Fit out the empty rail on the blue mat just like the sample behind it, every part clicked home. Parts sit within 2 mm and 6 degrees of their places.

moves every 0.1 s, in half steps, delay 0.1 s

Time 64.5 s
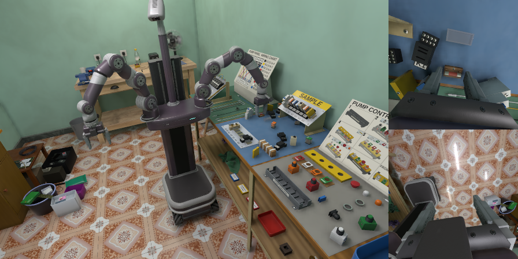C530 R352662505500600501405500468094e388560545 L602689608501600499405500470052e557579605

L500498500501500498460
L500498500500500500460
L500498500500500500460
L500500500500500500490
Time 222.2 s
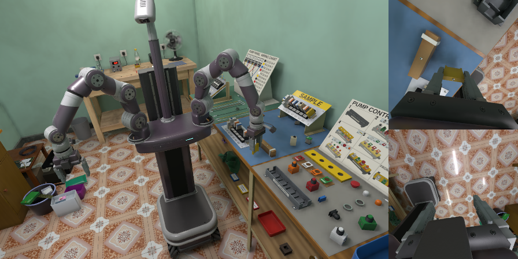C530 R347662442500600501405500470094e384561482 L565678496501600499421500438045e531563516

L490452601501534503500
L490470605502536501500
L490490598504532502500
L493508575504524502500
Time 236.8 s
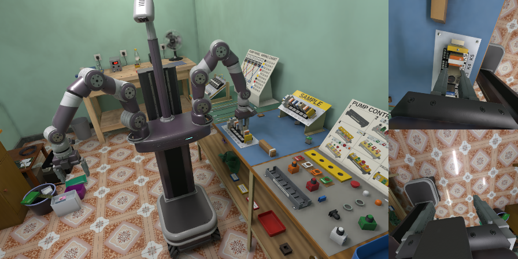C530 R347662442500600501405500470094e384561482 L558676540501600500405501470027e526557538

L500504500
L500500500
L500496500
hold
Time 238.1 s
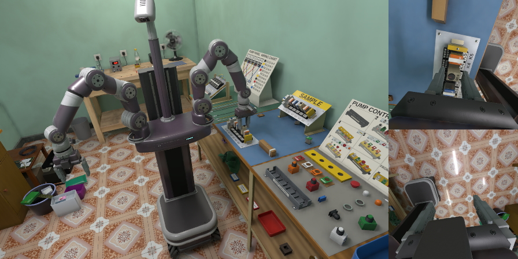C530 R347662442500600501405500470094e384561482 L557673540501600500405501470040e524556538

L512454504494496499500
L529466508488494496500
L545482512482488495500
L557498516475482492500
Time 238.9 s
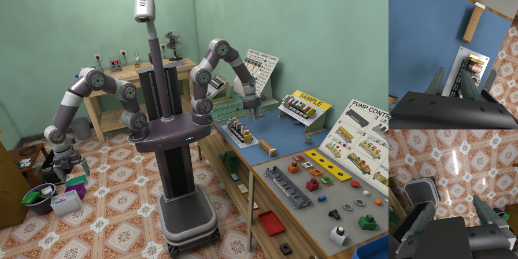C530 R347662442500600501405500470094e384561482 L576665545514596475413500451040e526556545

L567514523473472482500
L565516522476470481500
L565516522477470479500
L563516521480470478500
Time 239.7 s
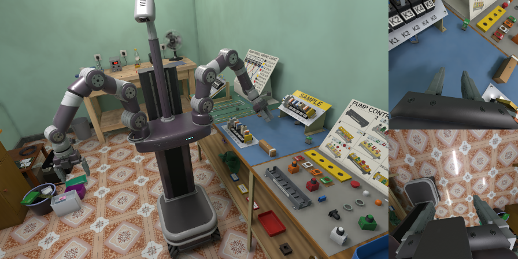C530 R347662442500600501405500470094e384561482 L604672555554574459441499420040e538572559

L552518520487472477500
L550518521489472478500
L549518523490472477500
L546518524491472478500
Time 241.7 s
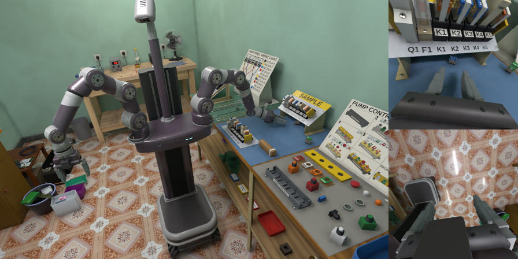C530 R347662442500600501405500470094e384561482 L630683569593535487487499401040e549602562

Re500498500 L533508497e504526488
Re500496500 L542512497501498498500e509532487
Re498496499 L547512497e513532489
Re498496499 L545508496e516528490
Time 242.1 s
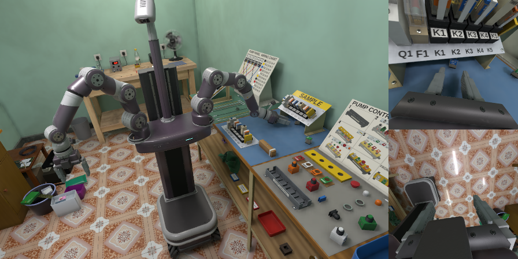C530 R347662442500600501405500470094e384561482 L637686568593535488487500401040e550606560

L543502495
L534498495
L522498496
L513498497
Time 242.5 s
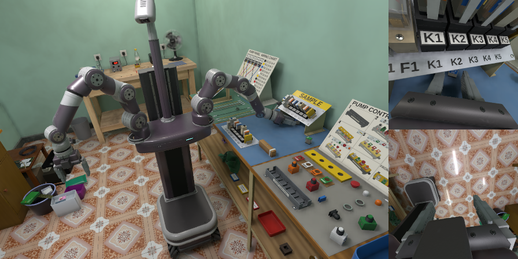C530 R347662442500600501405500470094e384560482 L646686567593535488487500401040e554611559

L509498500
hold
hold
L498498499502500501460
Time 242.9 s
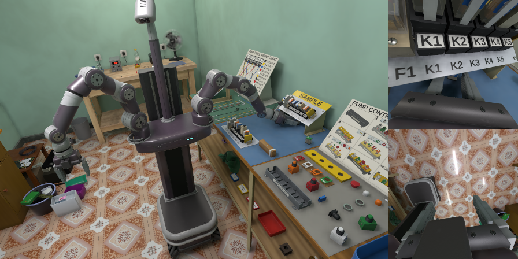C530 R347662442500600501405500470094e384560482 L648686567593535488488500401040e555612559

hold
L501498498
hold
hold
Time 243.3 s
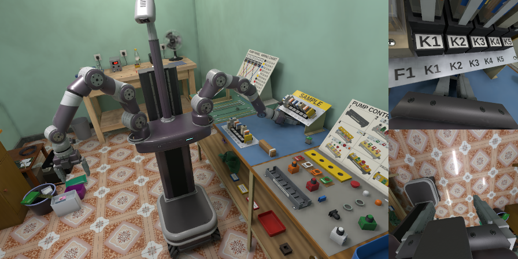C530 R347662442500600501405500470094e384560482 L648686567593535489488500401021e555612558

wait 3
L481494502
L463492501
L449490498
L441492492498502499500e463484497
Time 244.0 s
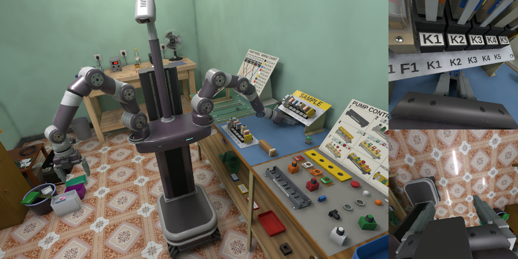C530 R347662442500600501405500470094e384560482 L643686567593535489488501401021e551608559

Re501502503 L447494486498508499500e460492495
L460496482500512500500e469496500
L471496483500516500500e482494504
L475498483500516500500e491496509
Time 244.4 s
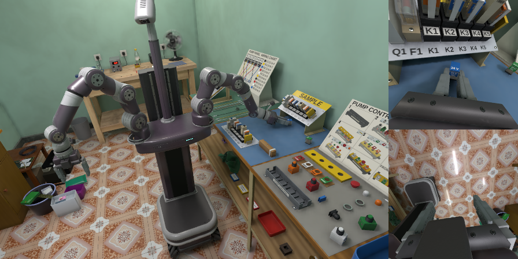C530 R347662442500600501405500470094e384561482 L633685565592535485483500401021e545607558

L478498482500516500500e492496507
L481496481500516500500
L479498480500516500500
L477498479498516499500
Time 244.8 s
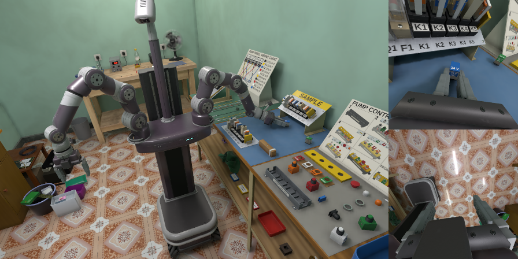C530 R347662442500600501405500470094e384560482 L628684561590535473471501404021e543606560

Re500498500 L477498479498514499500e480508499
Re500496500 L478500482500512500500e472512490
L481498485500508500500e476510490
Re500500500 L486498488500504500500e484504492
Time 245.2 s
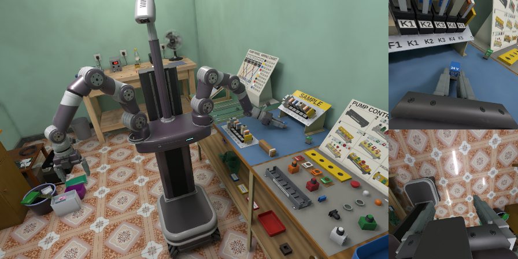C530 R347662442500600501405500470094e384560482 L623684557587535465463500407021e540607559

L492500494e489502494
L497500496
L498500499
L498498499
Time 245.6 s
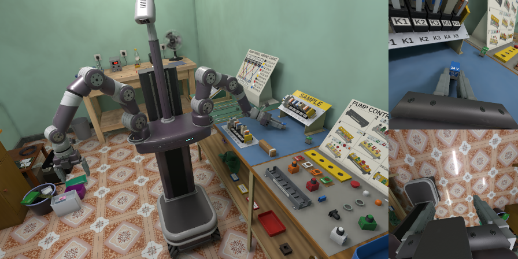C530 R347662442500600501405500470094e384560482 L621685555586535464461500408021e537608558

hold
hold
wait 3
L501500498
hold
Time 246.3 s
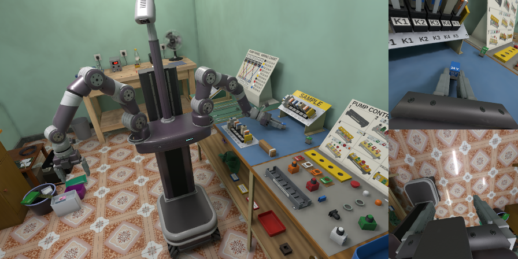C530 R347662442500600501405500470094e384560482 L621685555586535464461500408021e537608558

hold
L500498500
hold
L500502500
L500506500
L500508500
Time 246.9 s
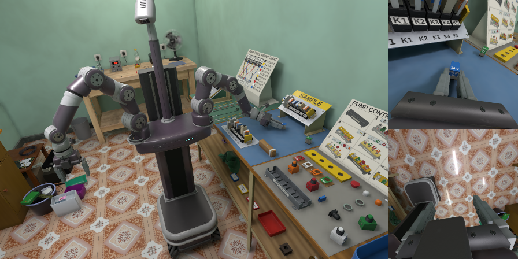C530 R347662442500600501405500470094e384560482 L621685555586535463461500408021e537608558

L500506500
L500506500
hold
hold
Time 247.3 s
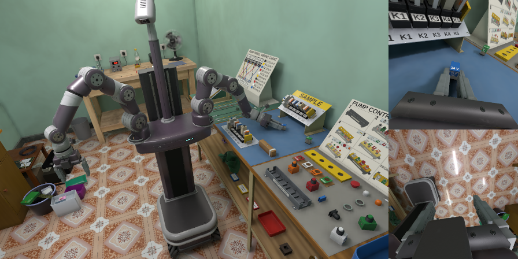C530 R347662442500600501405500470094e384560482 L622687555586535463461500408021e538609558

hold
L498500499500500500521
hold
hold
hold
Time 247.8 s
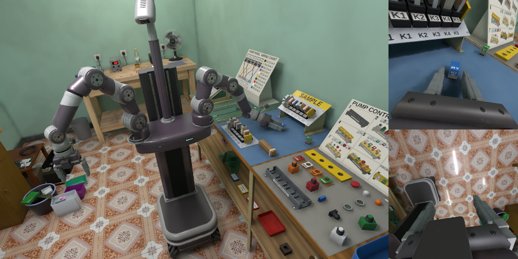C530 R347662442500600501405500470094e384560482 L621687555586535464461500408042e538609558

L500490500
L497472501
Re500498500 L495454502502500501500e492458498
Re501504503 L496440503e493442496
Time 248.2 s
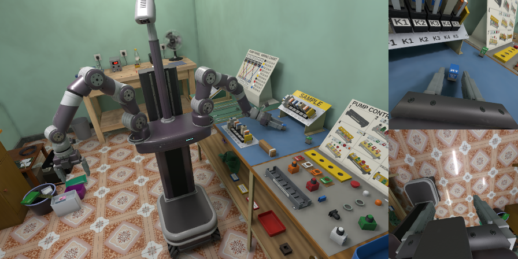C530 R347662442500600501405500470094e384560482 L621683555586535464461501408042e537607558

L500446500510504503500
L503464499523510507500
L504480497535514511500
L504492497542518515500
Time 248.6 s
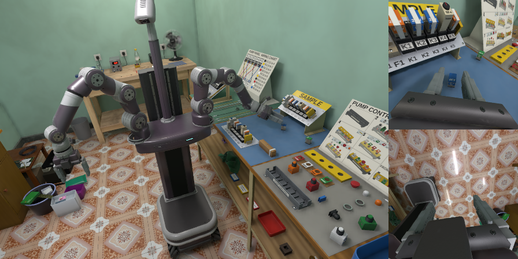C530 R347662442500600501405500470094e384561482 L621673555583543465457510410042e535596556

L502496496545522517500
L501498498545526517500
L500500500544528516500
L502502501543528518500
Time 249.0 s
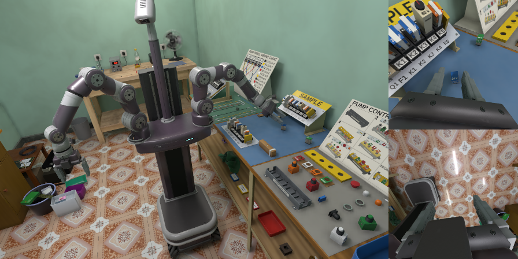C530 R347662442500600501405500470094e384561482 L621673555570565470438534429042e536587553

L502502501542530519500
L501502498539532520500
L500504500536534521500
L498504499536536521500
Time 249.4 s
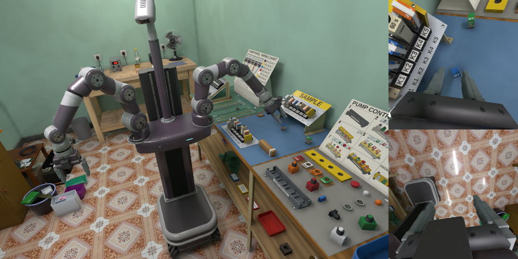C530 R347662442500600501405500470094e384561482 L621674555556580476422541453042e540582552

L499504497534538522500
L499504497531540523500
L500506500530540525500
L500504500528540524500
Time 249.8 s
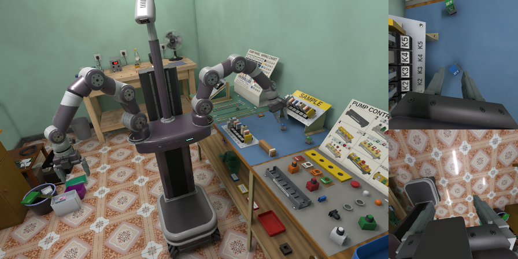C530 R347662442500600501405500470094e384561482 L622675554533593486406532492042e550579549

L499506502525542526500
L499506502522542527500
L500506500518538525500
L501506498514532521500
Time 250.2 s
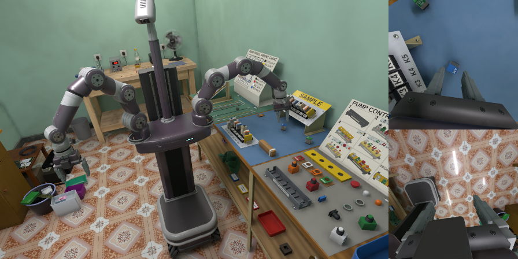C530 R347662442500600501405500470094e384561482 L622676554514599494403515521042e556582547

L503506499510526516500
L503504499508518511500
L504504497503510506500
L502504496501504503500
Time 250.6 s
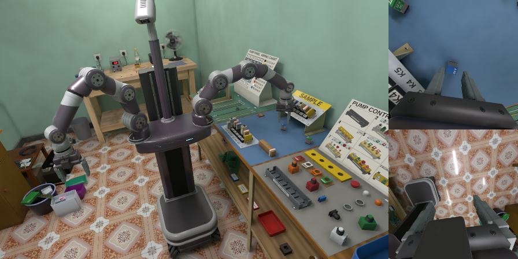C530 R347662442500600501405500470094e384561482 L622678554502600500408502538042e561587545

Re499500502 L501502498501502503500e507498499
hold
hold
hold
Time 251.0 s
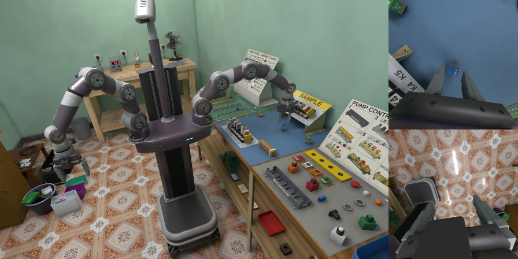C530 R347662442500600501405500470094e384561482 L623678554501600500408501540042e563588545

hold
hold
hold
L497498501
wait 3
L501512498501506498500
L501528498501512498500
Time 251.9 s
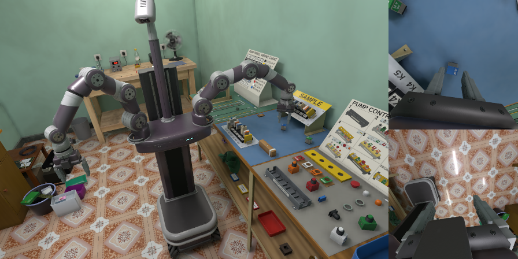C530 R347662442500600501405500470094e384561482 L623678554501600500408501540042e563588545

L500534500
L500528500
L500520500
L498514499
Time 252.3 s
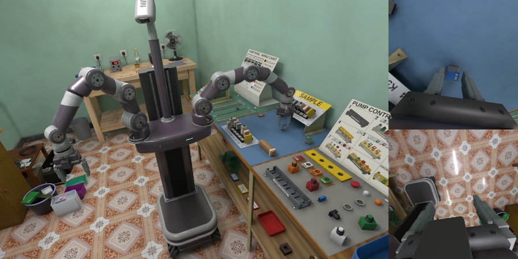C530 R347662442500600501405500470094e384561482 L623685554501600500410501544042e564591545

L498510499
hold
hold
L497498501498500499460
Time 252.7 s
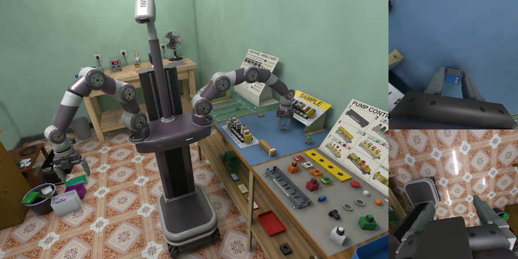C530 R347662442500600501405500470094e384561482 L623687554501600500410501544042e565592545

L497500501498500499460
L500500500500500500460
hold
hold
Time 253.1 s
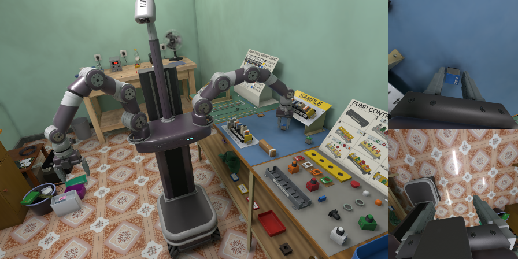C530 R347662442500600501405500470094e384561482 L623687554502600500410501544042e565593545

L498498499500500500490
L497498501500500500490
L497498501500500500490
hold
L500498500
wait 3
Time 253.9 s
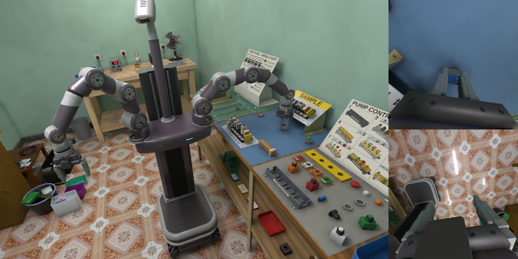C530 R347662442500600501405500470094e384561482 L623687554501600500410501544027e565593545

L496480500
L492460498
L476440494500496500500
L457426491500492500500
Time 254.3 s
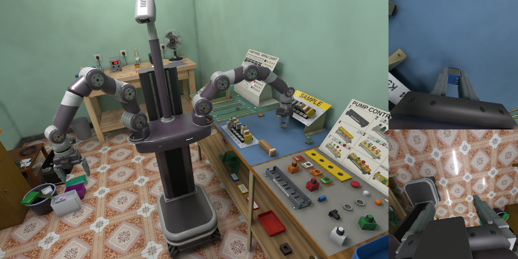C530 R348662442500600501405500470094e384561482 L622682553502600500410501544027e564590545

L432422487500488500500
L413424484499484502500
L400432484499478502500
L395440486498474504500
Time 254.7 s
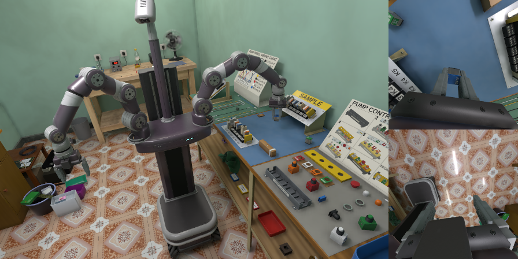C530 R347662442500600501405500470094e384561482 L607666551503600500406503535027e551574543

L392448487500468504500
L388456489500464504500
L386468493498456504500
Re500502500 L385484497498450504500e414458492
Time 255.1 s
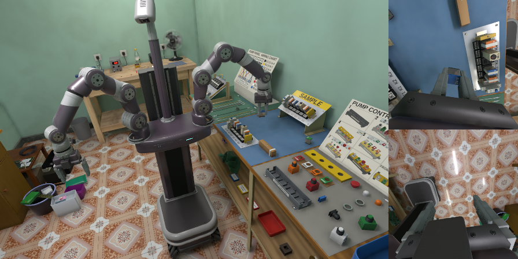C530 R347662442500600501405500470094e384561482 L581656548503600500400503506027e525558540

L388510498501450503500
L397534498501456503500
L418556498499466502500
L441568496499478502500
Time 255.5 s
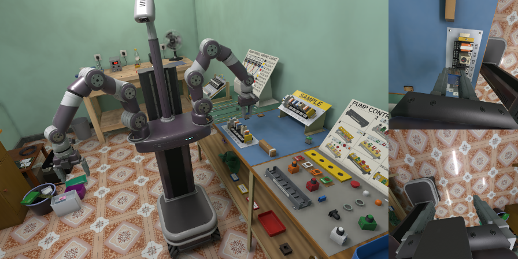C530 R347662442500600501405500470094e384561482 L559662548502600500403502474027e513554539

L470564498501488503500
L489550499
L498534499
L498522499
